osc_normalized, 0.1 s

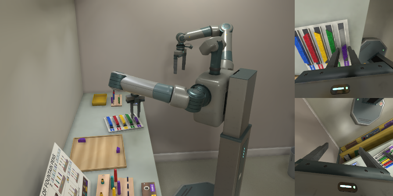R 470 -359 304, 0 0 -100, 0 100 0, 128. L 579 90 47, 0 0 -100, -62 -79 0, 36. Base. Camera -452 1459 886, 52 -77 -38, -83 -56 0

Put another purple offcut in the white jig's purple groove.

[0.000, 0.000, 0.000, 0.000, 0.000, 0.000, -1.00, 0.019, 0.075, 0.031, -0.001, -0.002, -0.083, 0.44, 0.000, 0.000, 0.000]
